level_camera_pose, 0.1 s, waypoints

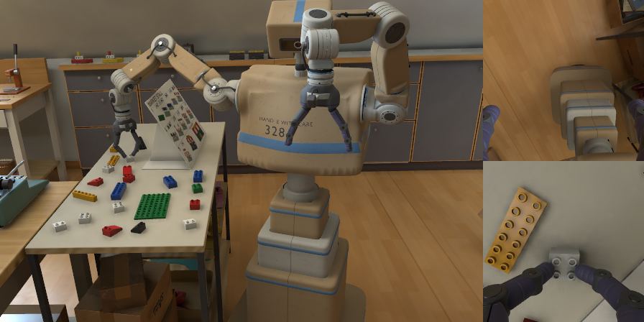R -474 633 1673, 0 100 0, 86 0 51, 20, tips 0 -17 146, 0 19 147. L 177 374 1025, 0 100 0, -94 0 35, 126, tips 0 75 146, 0 -74 147. Base. Camera 666, -1 38 93, 100 3 0
R382658668500600500586500551020t500500500i500500500 L544593506500600500406500535126t500500500i500500500 B500500500

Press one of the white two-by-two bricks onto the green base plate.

R382658668500600500586500551004t500507497i500489496
